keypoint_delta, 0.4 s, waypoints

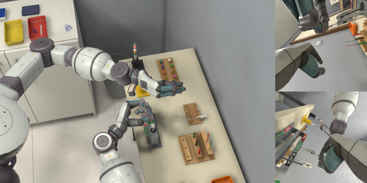R 14 1268 835, 97 2 24, -23 -16 96, 0, tips 24 49 133, 28 65 135, 9 54 83. L 130 1206 901, 99 8 12, -14 46 88, 6, tips 21 -39 153, 24 -77 155, 9 -54 93. Base. Camera 2241, -3 81 59, 100 3 0

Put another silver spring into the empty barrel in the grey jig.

R499502501502499495499498503t500502499i501497498m500500500 L500500500499502504500498496t500500500m500500500 B500500500
